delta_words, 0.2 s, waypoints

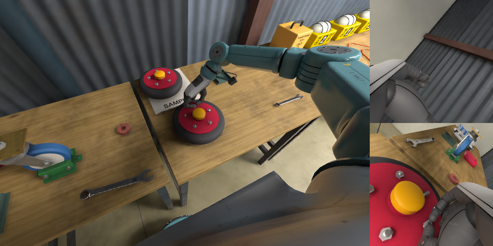R 38 478 437, 1 100 0, -91 1 -42, 1, tips 18 35 106, 19 59 108, 6 43 72. L -552 -97 72, -34 -2 94, 91 26 34, 96, tips 15 12 123, 21 -106 124, 4 -106 125. Base. Head -25 54. Camera 534, 0 81 59, 100 0 0

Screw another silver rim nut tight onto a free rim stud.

R right 2 cw 35 close 1t501508496i501492496m500500497 L tipaway 0 B500499500
